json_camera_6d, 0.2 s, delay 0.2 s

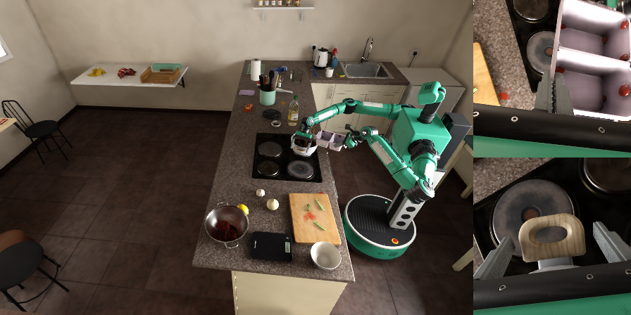R 455 -63 1862, -29 96 5, -88 -29 38, 104. L 603 -75 1550, -53 29 80, 53 -62 57, 2. Base. Camera 1305, -3 -76 -65
{"right": {"position": [0.455, -0.063, 1.862], "rotation": [-0.375, -0.068, -0.925, -0.880, -0.288, 0.378], "gripper": 0.104}, "left": {"position": [0.603, -0.075, 1.550], "rotation": [-0.663, -0.727, -0.178, 0.530, -0.625, 0.573], "gripper": 0.002}, "base": [0.000, 0.000, 0.000]}

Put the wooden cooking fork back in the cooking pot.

{"right": {"position": [0.464, -0.106, 1.844], "rotation": [-0.370, -0.071, -0.926, -0.880, -0.291, 0.374], "gripper": 0.104}, "left": {"position": [0.603, -0.075, 1.550], "rotation": [-0.662, -0.727, -0.180, 0.530, -0.625, 0.573], "gripper": 0.000}, "base": [0.000, 0.000, 0.001]}
